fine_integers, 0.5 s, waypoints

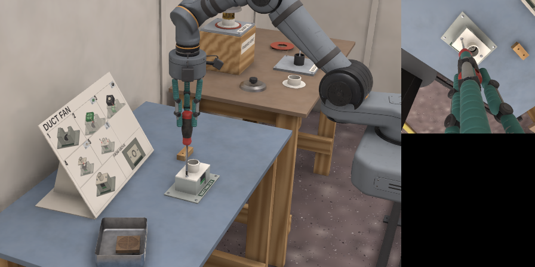R 643 -3 1059, 1 0 -100, 100 -8 1, 31. Base. Camera 2 1384 1792, 35 -82 -45, -91 -40 2
64318,-332,105867,22997,21295,14,3108,0,0,0

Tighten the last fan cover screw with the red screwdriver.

64318,-332,105067,21852,22470,20,0,-2,33,-1
